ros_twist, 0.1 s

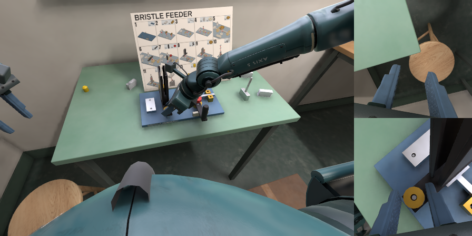R 481 -62 861, 29 50 -82, 87 -50 0, 35. L 401 300 982, 0 0 -100, -86 51 0, 36. Base. Head -12 50. Camera 105 -16 1256, 63 -13 -77, -21 -98 0

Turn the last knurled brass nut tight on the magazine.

right_twist: {linear: {x: -0.001, y: -0.002, z: 0.002}, angular: {x: 0.01, y: 0.03, z: 0.76}}
right_gripper: {position: 0.035}
left_twist: {linear: {x: 0.000, y: 0.000, z: 0.000}, angular: {x: 0.00, y: 0.00, z: 0.00}}
left_gripper: {position: 0.036}
cmd_vel: {linear: {x: 0.000, y: 0.000}, angular: {z: 0.00}}
head: {pan: 0.00, tilt: 0.00}
